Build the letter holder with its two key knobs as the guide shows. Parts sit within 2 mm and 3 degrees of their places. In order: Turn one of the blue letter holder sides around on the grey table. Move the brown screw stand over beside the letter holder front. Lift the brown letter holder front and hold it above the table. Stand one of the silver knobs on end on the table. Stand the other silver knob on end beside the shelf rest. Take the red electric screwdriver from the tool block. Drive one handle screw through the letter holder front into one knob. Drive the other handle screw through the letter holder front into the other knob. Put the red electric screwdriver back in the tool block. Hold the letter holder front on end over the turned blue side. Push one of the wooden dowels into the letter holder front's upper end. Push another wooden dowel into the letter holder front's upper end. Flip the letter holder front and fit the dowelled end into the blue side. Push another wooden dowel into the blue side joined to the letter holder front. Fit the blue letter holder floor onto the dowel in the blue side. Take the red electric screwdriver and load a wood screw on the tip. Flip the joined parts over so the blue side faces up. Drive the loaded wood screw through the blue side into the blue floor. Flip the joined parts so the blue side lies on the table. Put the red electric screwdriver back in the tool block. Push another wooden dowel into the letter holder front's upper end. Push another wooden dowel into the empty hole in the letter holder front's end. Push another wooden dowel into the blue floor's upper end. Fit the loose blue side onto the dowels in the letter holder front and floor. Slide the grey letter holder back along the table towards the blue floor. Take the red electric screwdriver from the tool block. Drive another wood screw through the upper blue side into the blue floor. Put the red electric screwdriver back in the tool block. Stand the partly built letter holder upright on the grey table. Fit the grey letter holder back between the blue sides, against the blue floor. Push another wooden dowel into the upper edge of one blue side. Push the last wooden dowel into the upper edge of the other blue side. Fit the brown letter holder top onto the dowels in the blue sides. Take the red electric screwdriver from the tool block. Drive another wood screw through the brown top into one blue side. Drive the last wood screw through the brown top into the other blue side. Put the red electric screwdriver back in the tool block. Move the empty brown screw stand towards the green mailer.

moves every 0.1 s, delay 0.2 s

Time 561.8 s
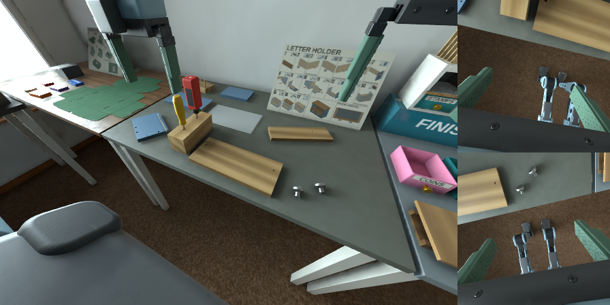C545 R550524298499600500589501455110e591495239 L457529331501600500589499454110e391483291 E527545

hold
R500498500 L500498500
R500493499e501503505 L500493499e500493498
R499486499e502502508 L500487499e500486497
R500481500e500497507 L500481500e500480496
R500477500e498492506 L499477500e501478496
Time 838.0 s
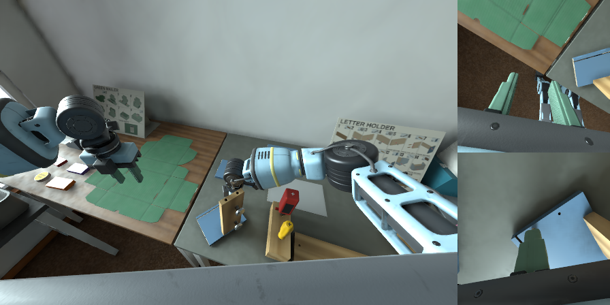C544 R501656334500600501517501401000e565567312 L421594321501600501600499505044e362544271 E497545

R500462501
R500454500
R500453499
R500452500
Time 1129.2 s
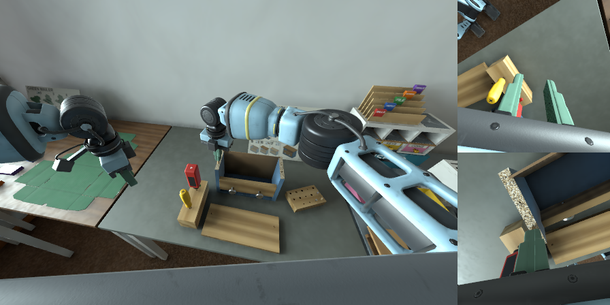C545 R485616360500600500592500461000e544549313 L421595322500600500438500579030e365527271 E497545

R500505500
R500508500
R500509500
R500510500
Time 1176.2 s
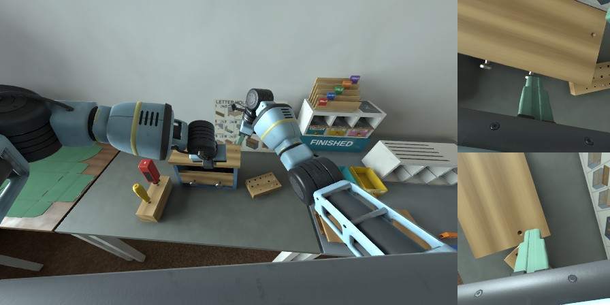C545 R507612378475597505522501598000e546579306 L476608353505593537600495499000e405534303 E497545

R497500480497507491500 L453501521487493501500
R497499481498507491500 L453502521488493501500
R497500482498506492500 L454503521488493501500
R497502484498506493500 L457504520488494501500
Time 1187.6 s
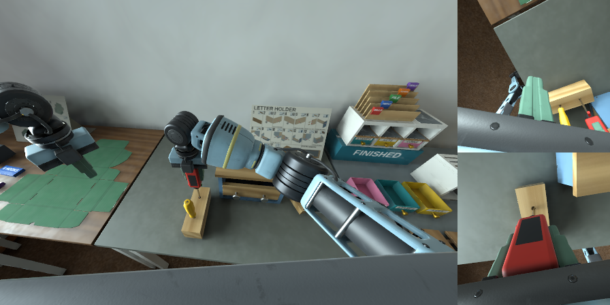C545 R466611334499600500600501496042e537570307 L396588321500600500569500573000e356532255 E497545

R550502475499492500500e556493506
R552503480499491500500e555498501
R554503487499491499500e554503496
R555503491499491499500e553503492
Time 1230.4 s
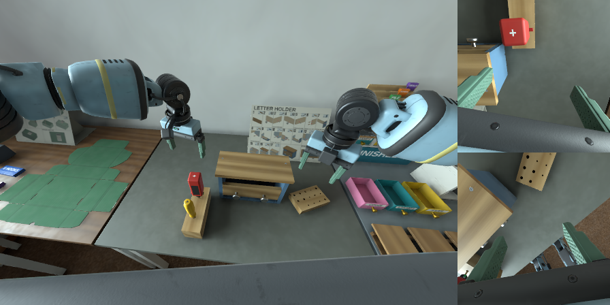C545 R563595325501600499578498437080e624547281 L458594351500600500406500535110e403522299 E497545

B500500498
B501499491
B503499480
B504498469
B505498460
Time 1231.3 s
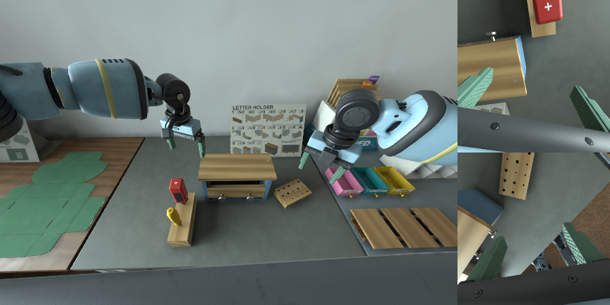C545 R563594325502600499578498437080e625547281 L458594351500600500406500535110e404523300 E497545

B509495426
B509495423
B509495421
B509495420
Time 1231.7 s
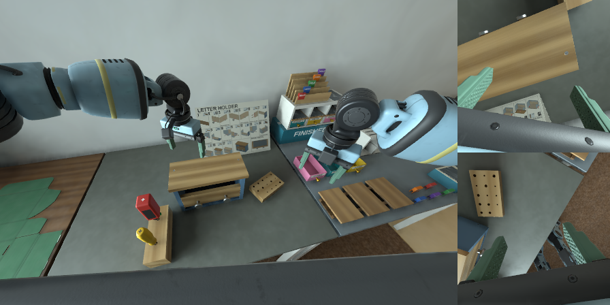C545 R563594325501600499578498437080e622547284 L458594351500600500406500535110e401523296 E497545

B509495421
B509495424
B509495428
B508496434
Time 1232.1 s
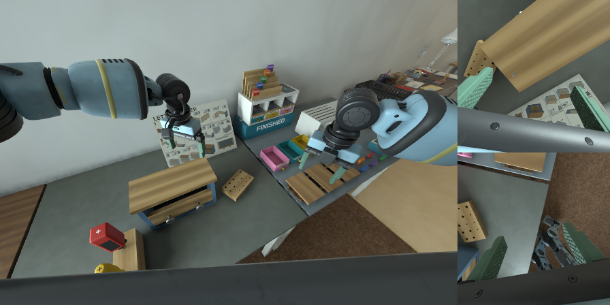C545 R563594325501600499578498437080e624547281 L458594351499600500406500535110e403522300 E497545

B507497440
B506497447
B505497455
B504498465
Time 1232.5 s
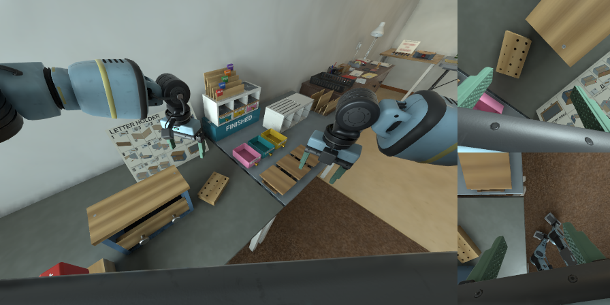C545 R563595325501600499578498437080e624547281 L458594351499600500406500535110e403522299 E497545

B503498475
B502499485
hold
hold
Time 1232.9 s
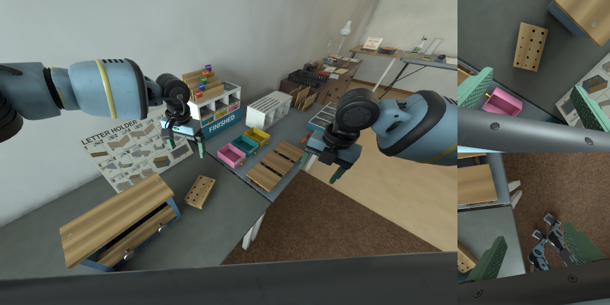C545 R563595325501600499578498437080e624547282 L458594351499600500406500535110e403522299 E497545

L500512500 B500500500
L501525500
L502537500
L502541501
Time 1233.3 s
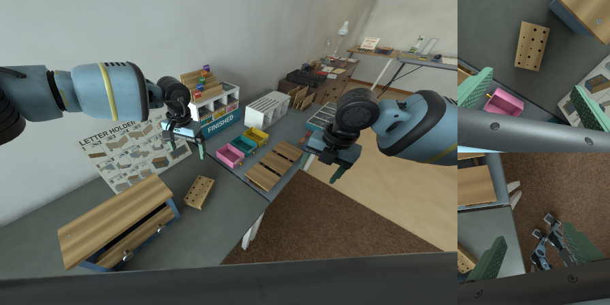C545 R563594325501600499578498437080e624547281 L458597351500600500406500535110e404523300 E497545

L502544501
L502544500
L502544500
L503544501501501499500
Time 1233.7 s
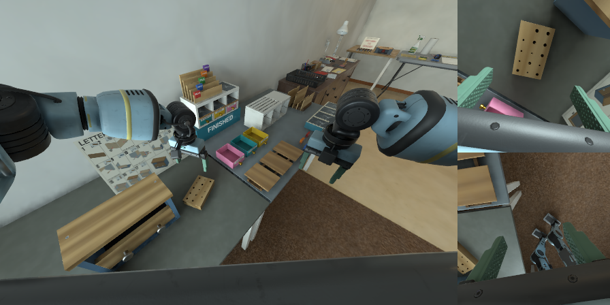C545 R563594325501600499578498437080e624547281 L459615351499600500406500535110e405533303 E497545

L502544501e509523504
L502543500
L502535500
L501526500
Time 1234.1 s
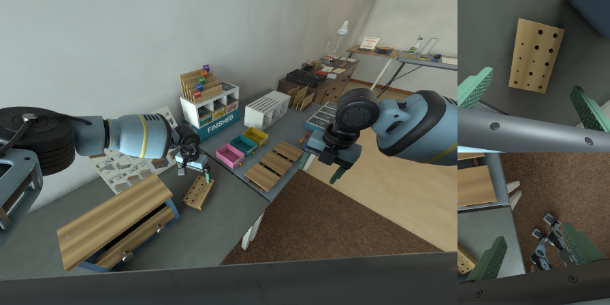C545 R563594325501600499578498437080e624547281 L460635351500600500406500535110e409544305 E497545

L501513501
L500505500
hold
hold
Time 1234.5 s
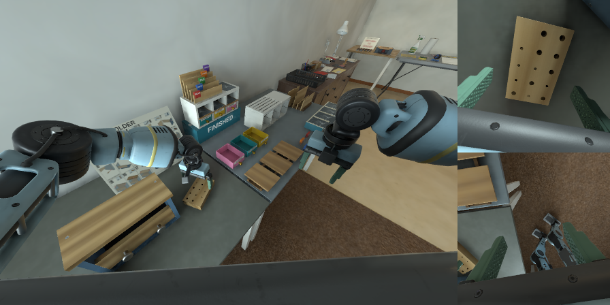C545 R563594325501600499578498437080e624547281 L461644351500600500407500535110e412551305 E497545

L499509500
L499519500
L499526499500499500500
L499525500
L499523500
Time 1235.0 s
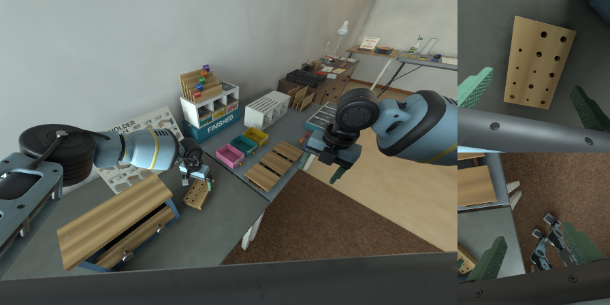C545 R563595325501600499578498437080e624547281 L460648351500600500406500535110e413554305 E497545

L500519500
L500517500
L500515500
L500510500
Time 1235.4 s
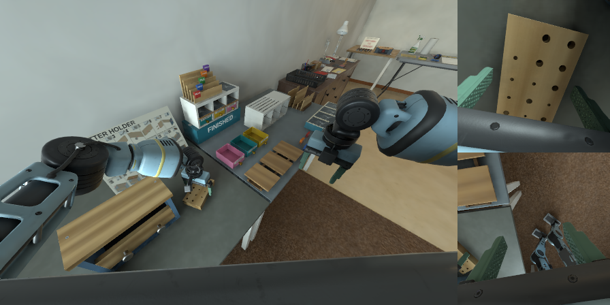C545 R563594325501600499578498437080e624547281 L460658351500600500406500534110e415561305 E497545

hold
hold
hold
L500500500500500500460
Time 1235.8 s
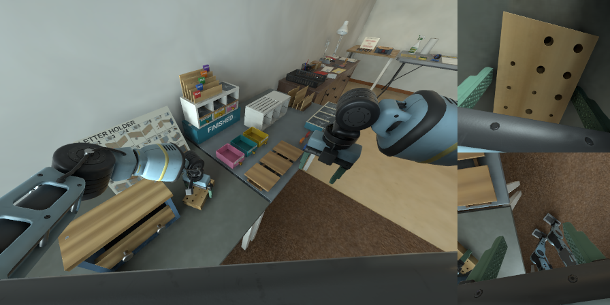C545 R563594325501600499578498437080e624547281 L460663351500600501406500535110e417564304 E497545

L500500500500500500460
L500500500500500500460
L500500500500500500460
L500500500500500500490
L500500500500500500490
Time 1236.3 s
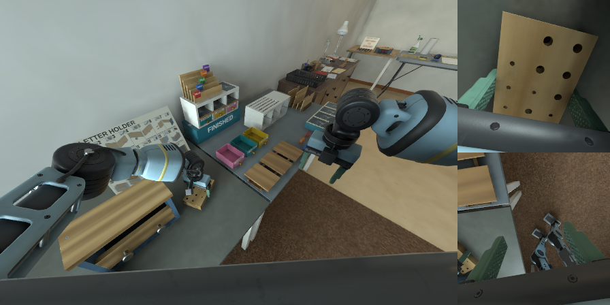C545 R563594325501600499578498437080e624547281 L460663351500600501406500535090e417564304 E497545

L500500500500500500490
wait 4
L501486502
L502472503
L502458505
L501453503500501500500
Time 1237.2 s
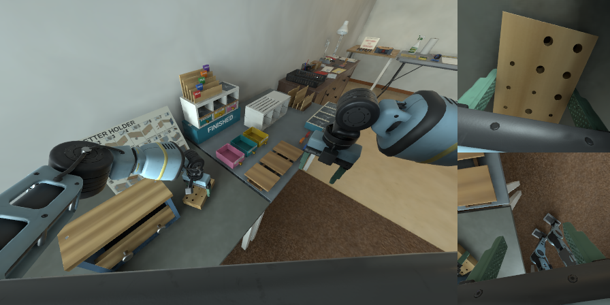C545 R563595325501600499578498437080e624547281 L460659351500600501406500535090e416563304 E497545

L500448503500502500500e491465501
L501447502499502500500e492465500
L501446502499502500500e492467498
L500447502499502500500
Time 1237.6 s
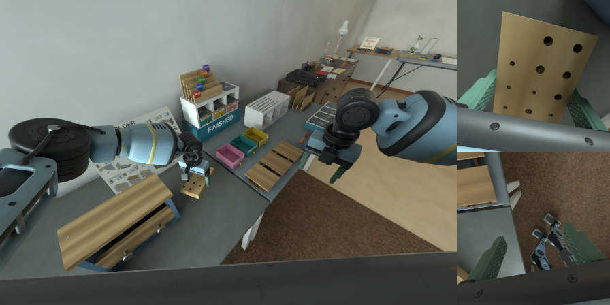C545 R563594325501600499578498437080e624547281 L461635353500600501407500537090e411546305 E497545

L500444503500503500500
L498447501500503500500
L489450499500504500500
L477455496500506500500
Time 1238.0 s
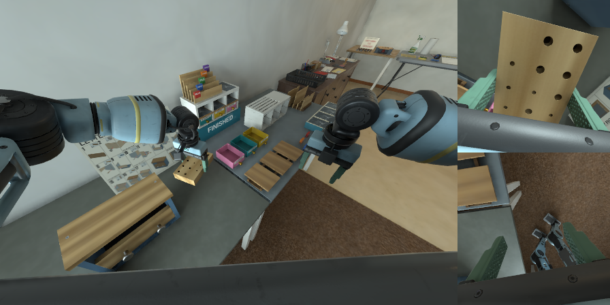C545 R563595325501600499578498437080e624547281 L461612354500600500409500541090e407533303 E497545

L464470492500508500500
L454484489500510500500
L449494488499510500500e461495478
L448497487499510500500e463497476
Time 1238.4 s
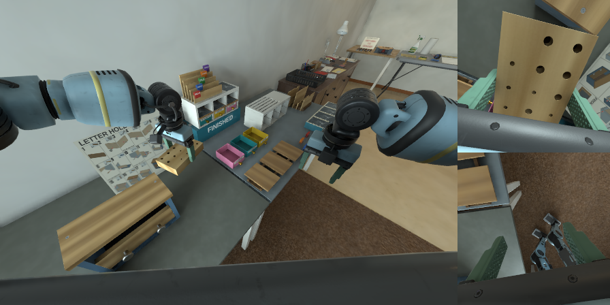C545 R563595325501600499578498437080e624547281 L446599351500600501414500551090e394526296 E497545

L448499487500510501500e464501475
L449498487500511501500e465502472
L449501486499511500500e467506472
L448498487500510500500e470504471
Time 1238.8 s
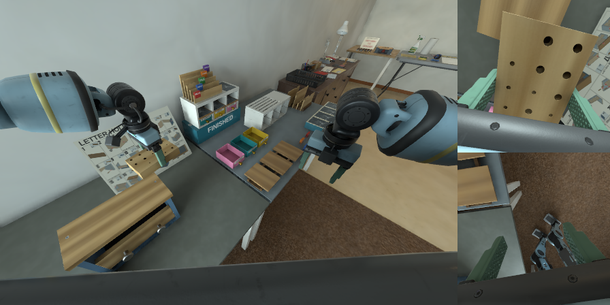C545 R563595325501600499578498437080e624546281 L426598346500600501422499562090e382526288 E497545

L448500486500510500500e472505470
L449499486500510500500
L449500485499510500500
L449501485500511501500
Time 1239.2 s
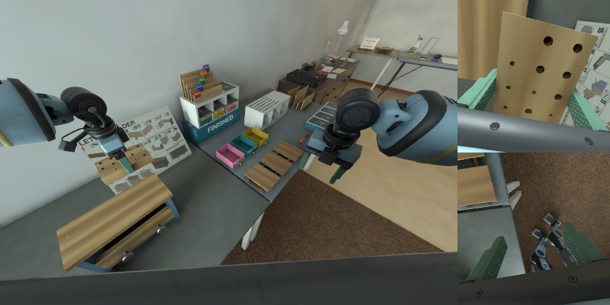C545 R563594325501600499578498437080e624546281 L404598340500600501433500574090e368528275 E497545

L449501486500511501500
L449501486500511500500
L449500486500511500500e487507474
L450501485500510501500e490504478
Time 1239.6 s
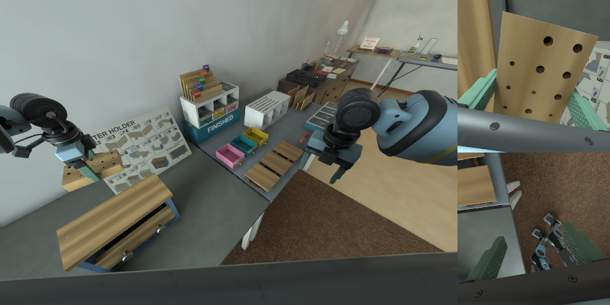C545 R563594325501600499578498437080e624547281 L378599333500600501448500585090e357533259 E497545

L458500488500508501500
L469501491499507500500
L483499495
hold
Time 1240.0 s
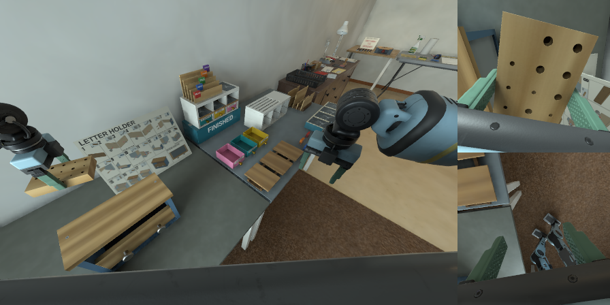C545 R563594325501600499578498437080e624547281 L361600328500600500458499591090e354535252 E497545

hold
hold
hold
hold
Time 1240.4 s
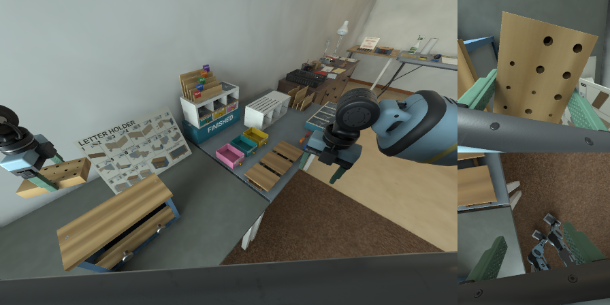C545 R563594325501600499578498437080e624547281 L358599327500600500460500592090e353536251 E497545

B499501501
B497505502
B493510505
B488516508
B485521511
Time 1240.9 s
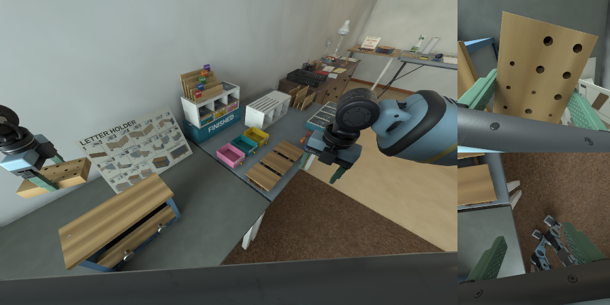C545 R563595325501600499578498437080e624546281 L358599327500600500460500592090e353536251 E497545

B482525513
B479529515
B477532517
B475534518
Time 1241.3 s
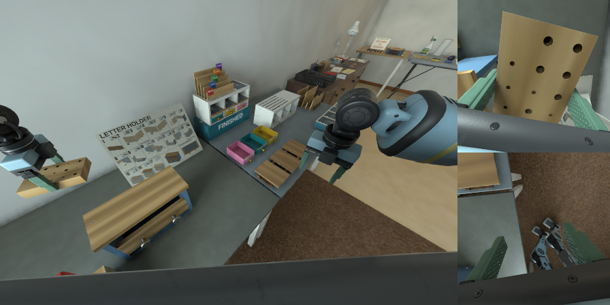C545 R563595325501600499578498437080e626547281 L358599327500600500460500592090e355536252 E497545

B474535518
B474536519
B474535519
B475534518
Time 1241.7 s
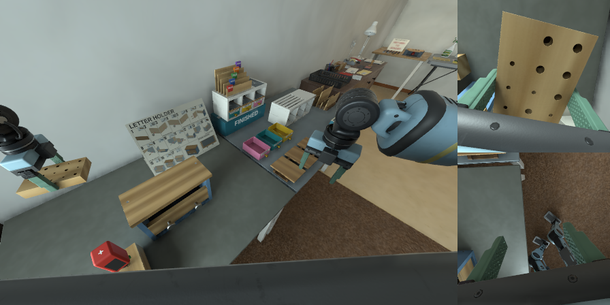C545 R563594325501600499578498437080e624547281 L359599327500600500460500592090e353536251 E497545

B476533517
B478530516
B481526514
L501499501 B484522512
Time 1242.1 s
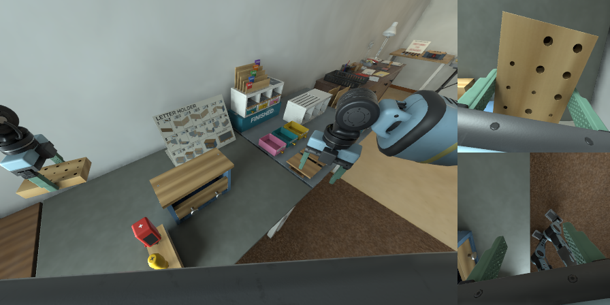C545 R563594325502600499578498437080e625547281 L359600327500600500460500592090e354536251 E497545

B487518509
B491513507
B495508504
hold
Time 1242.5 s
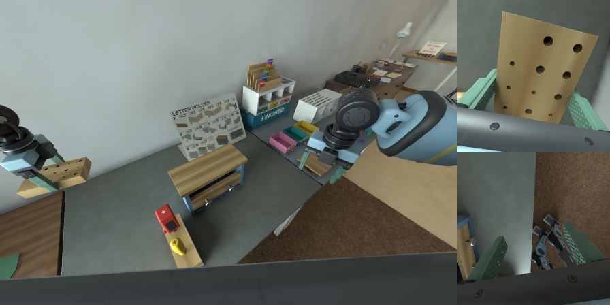C545 R563594325502600499578498437080e625547281 L359600327500600500460500592090e354536251 E497545

hold
hold
hold
hold
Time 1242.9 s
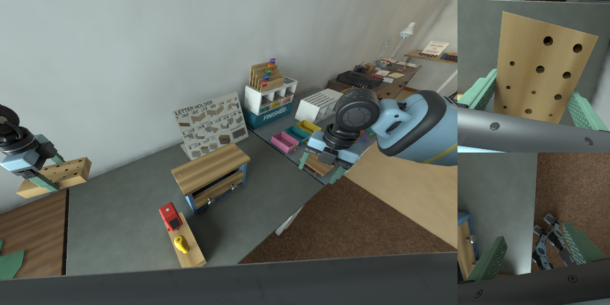C545 R563595325501600499578498437080e624547281 L359600327500600500460500592090e353536250 E497545

hold
hold
hold
R500502500 L500501500
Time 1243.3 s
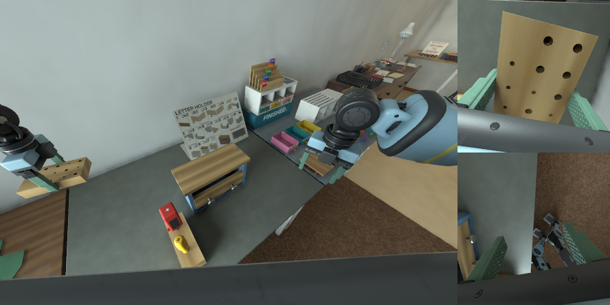C545 R563594325501600499578498437080e624547281 L359600327500600500460500592090e353536251 E497545

R500510500499500500500e500519504 L500510500499500500500e498518501
R500520499498500500500e500538508 L501520499498500500500e495537502
R500528499e501549509 L500528498e494547501
R500525500500500500500e501547507 L500524501e495544499
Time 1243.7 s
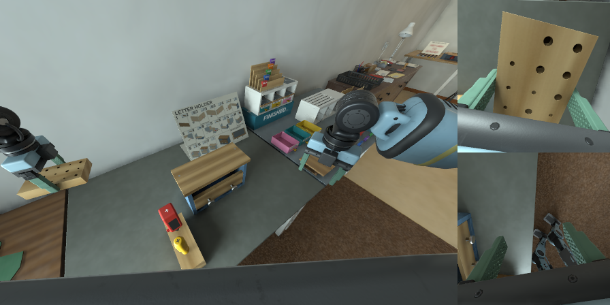C544 R563596323501600498578497437080e624547280 L359601325500600499460501592090e353536249 E497545

R501524500e500543506 L500522500e496539499
R500521499e500539506 L500518500e497535499
R500518500501500500500e499537505 L500515501501500500500e498533499
R500515500e498534505 L500513501e498530499
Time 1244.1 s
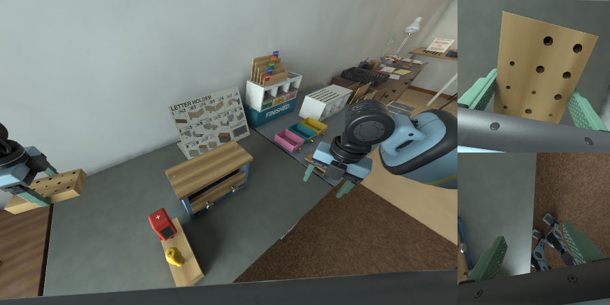C545 R564596313502600497578497437080e625556273 L359601315500600498460502592090e351544240 E497545

R500510500501500500500e498530506 L500507501502500500500e498527499
R500502500501500500500e497521505 L500500501e499519500
R500498500501500500500e498509503 Le500508500
L500497501
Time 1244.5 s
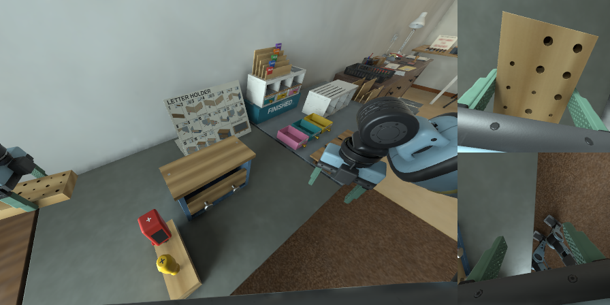C545 R564590308501600498578498437080e624562271 L359596310499600499460500592090e351548234 E497545

hold
hold
L493510507
L486520514
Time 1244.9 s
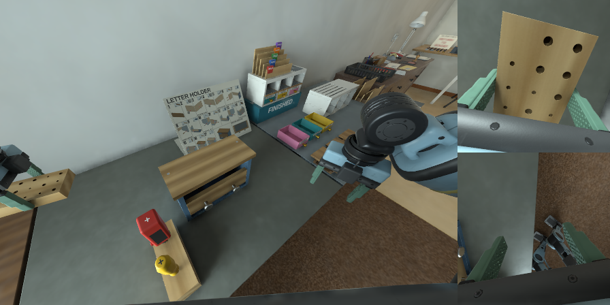C545 R564590308501600499578498437080e624562271 L359595310500600500460500592090e351548234 E497545

L480528519
L476531522
L475533523
L476533522501499500500
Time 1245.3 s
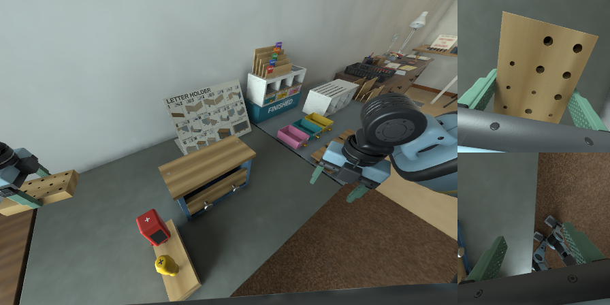C545 R564590308501600499578498437080e624562271 L353604316500600499460501592090e352551238 E497545

L476533522
L476533522
L481534517
L488534511
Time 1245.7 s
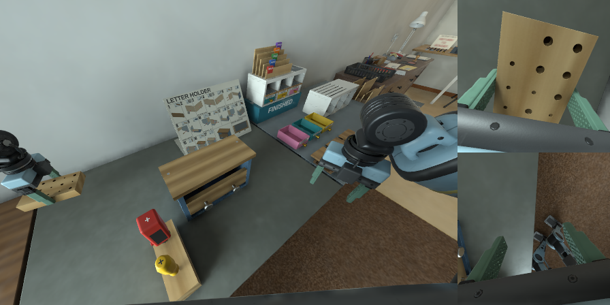C545 R564590308501600499578498437080e624562271 L341621327501600500459500591090e358559253 E497545

L494532505
L498529502500500501500
L500522500
L501515500
